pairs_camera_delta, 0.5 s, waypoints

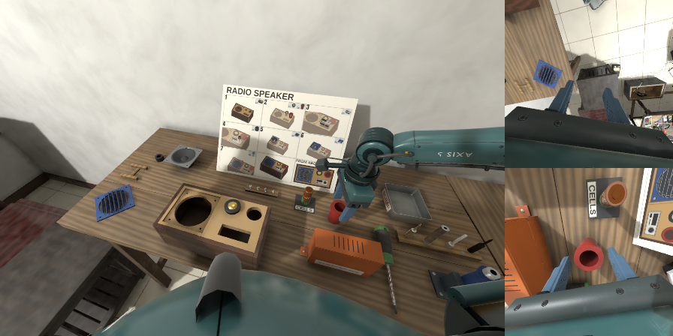R 245 105 533, 0 71 70, 10 -70 71, 64. L -474 64 300, 0 71 71, -65 53 -54, 52. Base. Head -7 45. Camera 1320, 0 -71 -71

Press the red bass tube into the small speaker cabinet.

R: position x=+0 y=+0 z=+0 rotation rx=-0.4 ry=+0.0 rz=-0.1 grip=-44 | L: position x=+0 y=+0 z=+0 rotation rx=+0.0 ry=+0.6 rz=+0.1 | base forward=-1 left=+0 turn_left=+0.0
